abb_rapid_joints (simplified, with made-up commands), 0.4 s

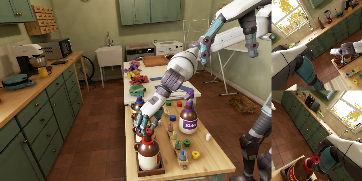R joints 84 2 -84 60 41 -50 38, 873 227 195, 18 -3 -98, 85 50 15, 28, tips 22 33 153, 34 82 154, 9 80 155. L joints 74 58 -29 110 64 -101 33, 651 378 550, 0 0 -100, -100 0 0, 119, tips 22 14 152, 30 -130 154, 6 -130 154. Torso joints 554. Camera 925 804 664, -2 -91 -42, -100 6 -8
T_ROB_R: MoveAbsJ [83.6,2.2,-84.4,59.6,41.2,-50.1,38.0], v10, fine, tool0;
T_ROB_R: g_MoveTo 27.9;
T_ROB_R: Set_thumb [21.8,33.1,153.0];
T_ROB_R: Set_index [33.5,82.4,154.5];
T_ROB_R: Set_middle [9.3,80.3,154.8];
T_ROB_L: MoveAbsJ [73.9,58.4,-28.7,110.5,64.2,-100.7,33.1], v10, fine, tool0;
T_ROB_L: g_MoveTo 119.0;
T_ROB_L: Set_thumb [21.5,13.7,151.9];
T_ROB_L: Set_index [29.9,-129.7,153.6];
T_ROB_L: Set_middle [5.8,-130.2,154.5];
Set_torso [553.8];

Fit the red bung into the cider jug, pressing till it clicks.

T_ROB_R: MoveAbsJ [83.0,2.9,-85.1,62.0,36.3,-49.7,41.3], v30, fine, tool0;
T_ROB_R: g_MoveTo 13.0;
T_ROB_R: Set_thumb [22.9,55.7,146.9];
T_ROB_R: Set_index [32.6,71.6,152.1];
T_ROB_R: Set_middle [8.7,69.1,150.5];
